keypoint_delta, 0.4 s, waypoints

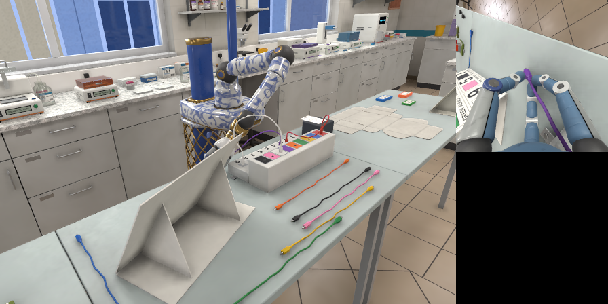R -101 562 1036, -62 69 -38, 58 73 36, 10, tips 0 -22 149, 7 4 147, -7 4 147. Base. Camera 593, -2 42 91, 100 4 0

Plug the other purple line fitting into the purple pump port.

R500500500505506503496494497t500510498i499500500m501500500 B500500500
